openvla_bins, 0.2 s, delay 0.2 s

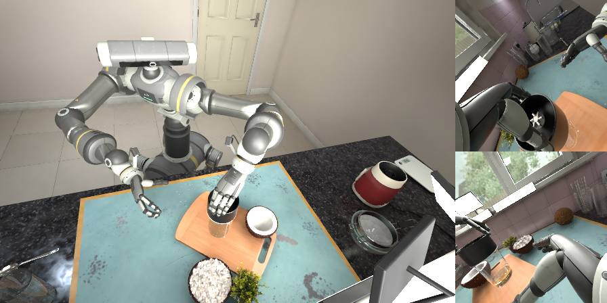R -211 149 708, 88 35 31, -2 69 -72, 81, tips 13 -18 100, 18 95 101, 3 97 101, -10 98 98, -23 94 81. L -16 139 644, -14 70 70, 59 -51 63, 81, tips 14 10 103, 18 -89 104, 3 -89 105, -11 -86 103, -23 -83 89. Camera 754, 14 -71 -70

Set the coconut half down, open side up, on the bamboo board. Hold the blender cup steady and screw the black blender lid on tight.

128 128 128 128 128 128 255 128 128 128 128 128 128 128 128 128 128 128 128 127 129 128 138 137 125 128 124 124 225 127 128 128 128 128 128 128 128 128 128 128 128 128 128 128
